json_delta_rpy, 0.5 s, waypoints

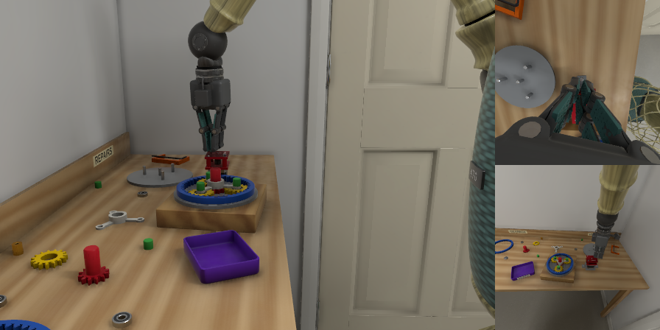R 689 -304 94, -1 -6 -100, -99 14 0, 6. Camera 392 642 295, 21 -94 -25, -98 -22 0

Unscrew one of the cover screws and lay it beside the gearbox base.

{"arm": {"position": {"x": 14.7, "y": 7.4, "z": -2.0}, "rotation": {"roll": 0.5, "pitch": 0.1, "yaw": 68.3}, "grip": 0.00}}
